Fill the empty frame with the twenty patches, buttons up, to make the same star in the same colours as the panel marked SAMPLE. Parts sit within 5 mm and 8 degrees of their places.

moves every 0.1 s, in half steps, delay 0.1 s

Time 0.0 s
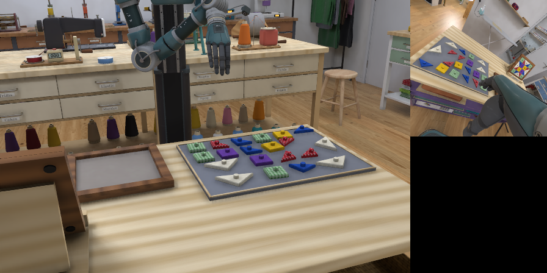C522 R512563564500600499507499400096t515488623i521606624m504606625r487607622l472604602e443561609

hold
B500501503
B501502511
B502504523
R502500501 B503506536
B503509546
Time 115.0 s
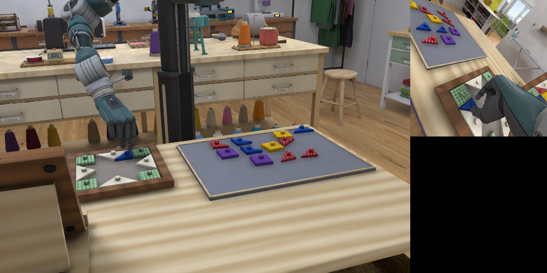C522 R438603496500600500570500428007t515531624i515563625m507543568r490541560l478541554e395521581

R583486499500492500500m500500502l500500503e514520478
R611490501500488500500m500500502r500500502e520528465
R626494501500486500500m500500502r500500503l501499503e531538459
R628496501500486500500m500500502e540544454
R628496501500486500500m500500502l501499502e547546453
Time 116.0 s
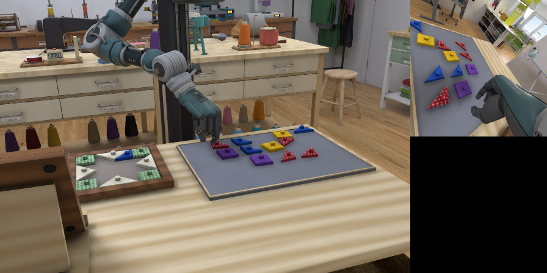C522 R499601496500600500584500445007t515531624i515563625m507543573r490540566l479539560e416541563

R626500501498488499500e592542459
R626498501498486499500e594534460
R624498500500486500500e598528460
R624498500500488500500
R624500500501488498500
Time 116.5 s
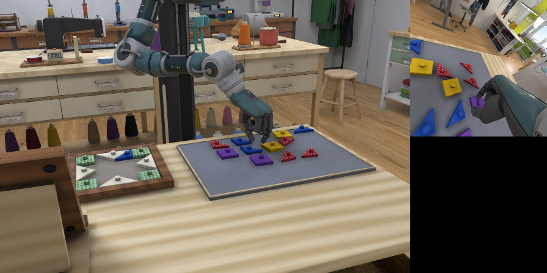C522 R533601495499600500590501456008t515531624i515563625m507544575r490540566l479539560e441551552

R622502501499488497500
R610504502498488499500
R595506502498490499500
R572508501498492499500
R549508502
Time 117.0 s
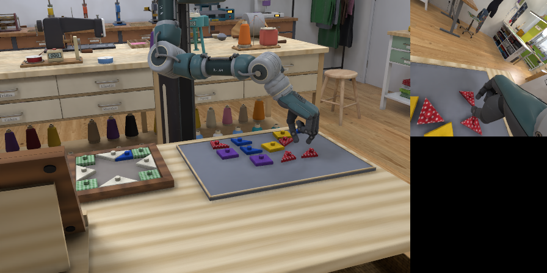C522 R563603495500600500594500466008t515531624i515563625m507544575r490540566l479539560e468553544

R525506502501498498500
R510504502
R504504502
hold
hold
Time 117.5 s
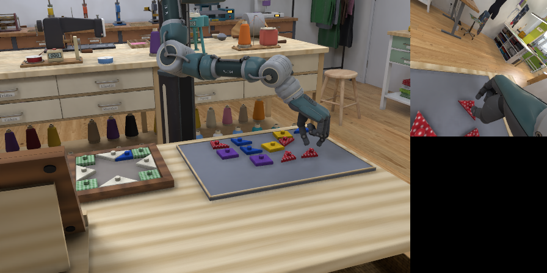C522 R568604495500600500595500468008t515531624i515563625m507544575r490540566l479539560e475552543

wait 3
R498500504
R497500503
R497498503
hold
hold
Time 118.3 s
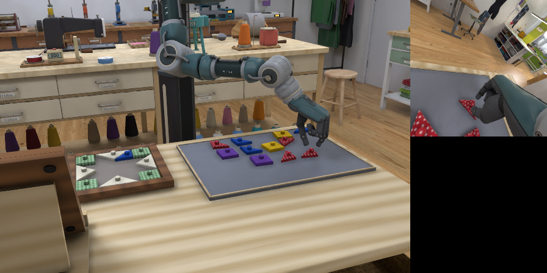C522 R568604495500600500595500468008t515531624i515563625m507544575r490540566l479539560e474552544

hold
R499504502
R499508502
R499512502
R501512503
R501508503
R501506503
